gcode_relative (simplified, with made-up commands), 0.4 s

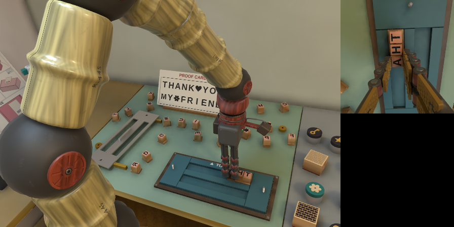R 351 -247 50, -1 0 -100, -95 33 1, 21. Base. Camera -248 -199 675, 81 14 -57, 10 -99 -11

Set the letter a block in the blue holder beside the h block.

G91 G1 X0.3 Y-0.7 Z-4.9 A0.0 B0.0 C0.0 S32.5
